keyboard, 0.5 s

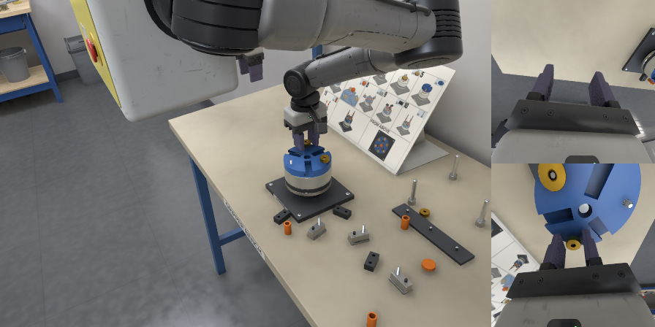R 94 563 873, 0 100 1, -91 1 -41, 31. L -36 469 1132, 0 100 0, 41 0 -91, 60. Base. Camera 698, -7 58 82, 99 11 0

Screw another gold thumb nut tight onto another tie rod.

R> e5 x31
